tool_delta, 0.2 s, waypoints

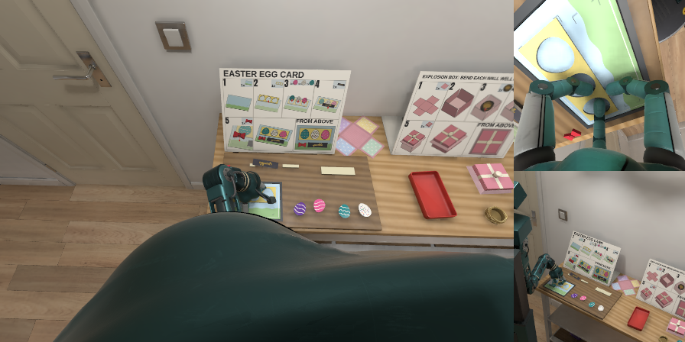R -34 799 310, 0 100 0, -88 0 -48, 22, tips 0 -19 136, 17 10 137, -16 9 137. Base. Camera 811, 0 88 47, 100 0 0

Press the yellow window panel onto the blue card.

R497499494500500500501t500500500i499500500m500500500 B500500500
